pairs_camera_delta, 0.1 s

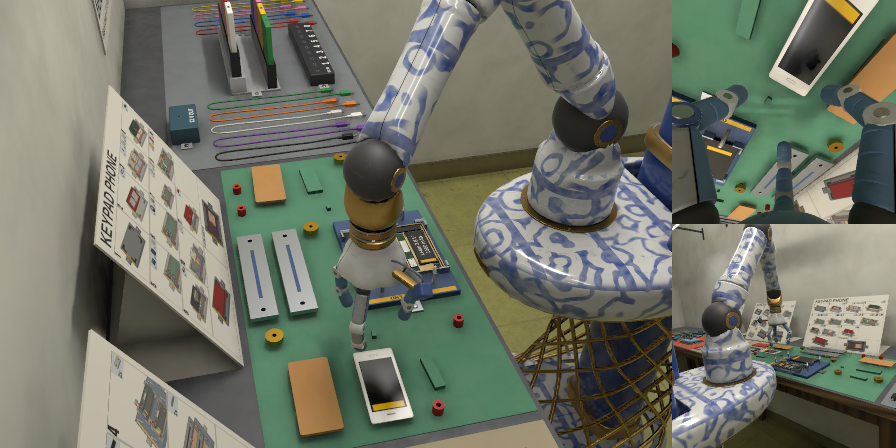R 49 132 962, 1 78 62, -98 13 -15, 80, tips 0 -48 146, 42 24 146, -42 24 146. Base. Camera 768, -1 -79 -62

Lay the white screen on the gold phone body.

position x=+1 y=+32 z=-34 rotation rx=-0.4 ry=-0.1 rz=+0.1 thumb thumb_x=+0 thumb_y=-1 thumb_z=+0 index index_x=+1 index_y=+0 index_z=+0 middle middle_x=+0 middle_y=+0 middle_z=+0 | base forward=+0 left=+0 turn_left=+0.0
